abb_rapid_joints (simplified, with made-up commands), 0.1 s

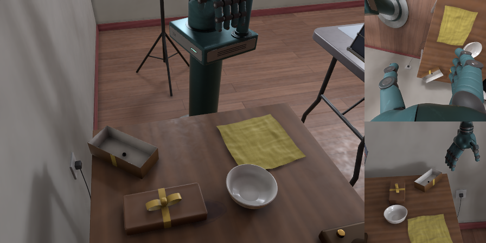R joints -59 19 90 -2 70 -28, 296 463 340, -1 1 -100, 3 100 1, 124, tips 0 -73 145, 35 69 147, 12 69 147, -12 69 147, -35 69 147. Camera 741 1080 638, -36 -65 -67, -87 49 -1
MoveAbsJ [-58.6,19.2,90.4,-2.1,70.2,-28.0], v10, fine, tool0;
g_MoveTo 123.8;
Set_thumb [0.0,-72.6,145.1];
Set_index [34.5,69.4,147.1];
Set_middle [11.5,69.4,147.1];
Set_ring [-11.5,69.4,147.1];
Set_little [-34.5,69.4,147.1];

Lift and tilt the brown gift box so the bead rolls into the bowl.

MoveAbsJ [-53.3,23.2,87.9,-8.8,68.2,-22.1], v300, fine, tool0;
g_MoveTo 106.8;
Set_thumb [0.0,-62.6,144.1];
Set_index [34.5,60.4,146.1];
Set_middle [11.5,60.4,146.1];
Set_ring [-11.5,60.4,146.1];
Set_little [-34.5,60.4,146.1];
